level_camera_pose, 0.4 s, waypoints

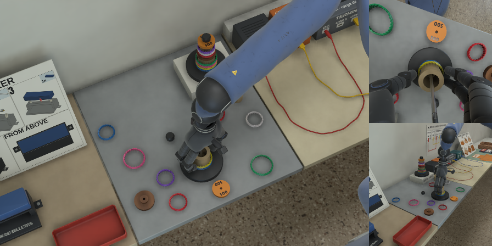R -3 1528 739, -5 100 0, -79 -4 -61, 64, tips 0 -44 176, 15 42 177, -15 43 178. Base. Camera 1584, -3 88 48, 100 3 0
R499882435495600500421496439064t500500500i500500500m500500500 B500500500

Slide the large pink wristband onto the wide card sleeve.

R495869435495600500421496439084t500490500i500510500m500510500
